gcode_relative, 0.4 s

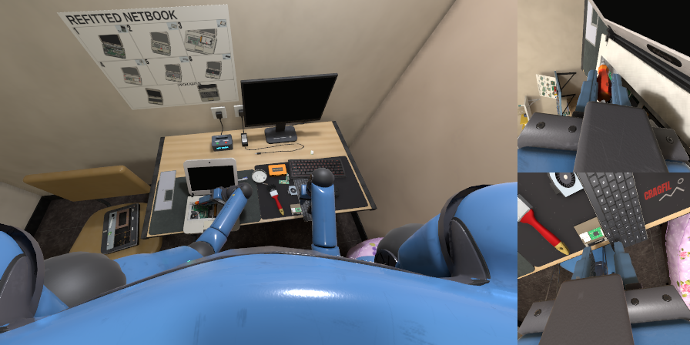R 357 -243 859, 0 0 -100, -18 -98 0, 30. L 416 237 809, 1 91 -42, -1 -42 -91, 20. Base. Head -5 60. Camera 96 -5 1614, 49 -4 -87, -8 -100 0

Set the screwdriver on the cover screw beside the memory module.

T2 G91 G1 X-0.1 Y-3.7 Z2.2 A-0.5 B0.0 C0.0 S0.1
